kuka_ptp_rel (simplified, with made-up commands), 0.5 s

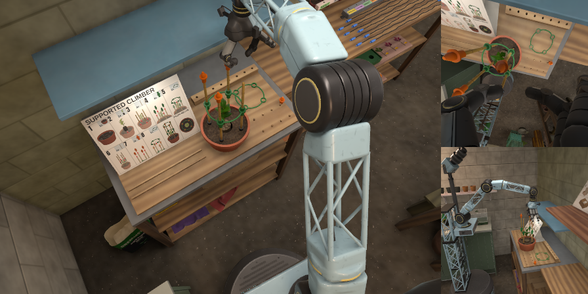R joints 20 40 14 65 -8 83 67, 818 -168 1290, -10 4 -99, 26 -96 -7, 40, tips 0 -33 158, 30 122 159, 0 30 160, -30 122 160. Torso joints 637. Base. Camera 209 182 2051, 40 -16 -90, -44 -90 -3

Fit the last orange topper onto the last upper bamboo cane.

PTP_REL {A1 4.46, A2 2.81, A3 -1.99, A4 6.18, A5 0.11, A6 -12.10, A7 -4.43}
GRIP(40.3)
SET_ring({ring_x 0.0, ring_y 1.2, ring_z -1.0})
